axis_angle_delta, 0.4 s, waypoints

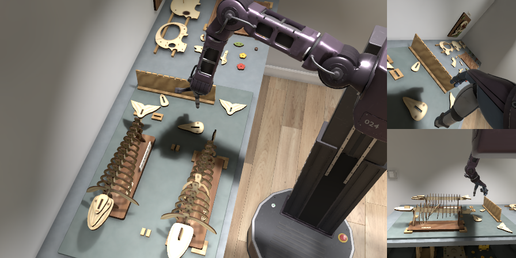R 50 -584 222, 1 0 -100, -90 -44 0, 74, tips 12 -4 104, 20 83 105, 5 82 105, -8 33 56, -18 33 50. Base. Camera 862 -168 1289, -51 -27 -81, -48 88 0

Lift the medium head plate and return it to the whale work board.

position: -0.1 0.0 -14.7; rotation: -0.26 0.97 0.01 0.4; gripper: 7.4; thumb: 0.0 0.0 0.0; index: 0.0 0.0 0.0; middle: 0.0 0.0 0.0; ring: 0.0 0.0 0.0; little: 0.1 0.0 0.0
base: 0.0 0.0 0.0
